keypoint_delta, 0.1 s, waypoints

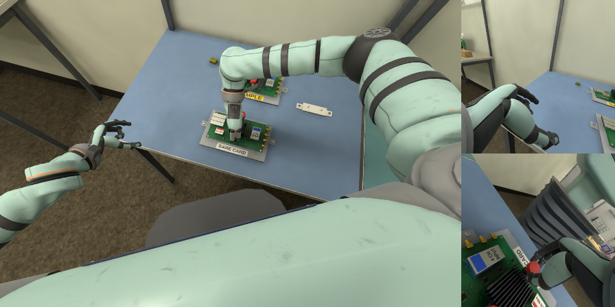R 24 545 299, 1 100 1, -7 1 -100, 17, tips 12 25 104, 21 55 105, 5 55 105. L -267 478 258, 65 65 40, 53 0 -85, 42, tips 13 -2 104, 13 -77 105, 5 -36 62. Base. Head -14 63. Camera 609, 2 92 39, 100 -2 0

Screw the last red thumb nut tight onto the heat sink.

R501500500504500483495500516t502513496i498492498m500495499 L500500500498500504503500496t500501500i500500500m500500500 B500500500 E501498
